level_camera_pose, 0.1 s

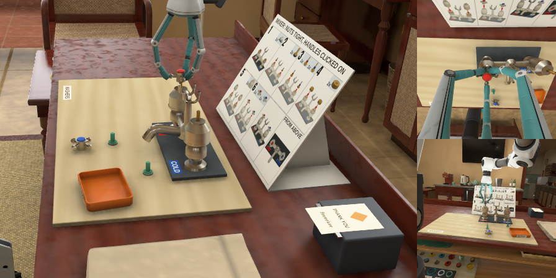R -34 463 1233, 0 100 0, -27 0 -96, 28, tips 0 -11 198, 11 6 199, -33 20 199. Base. Camera 626, 3 45 89, 100 -6 0
R492616558500600500473500404028t500500500i500500500m500500500 B500500500

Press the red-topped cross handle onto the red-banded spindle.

R492616558500600500473500404013t500507497i487497496m515492497
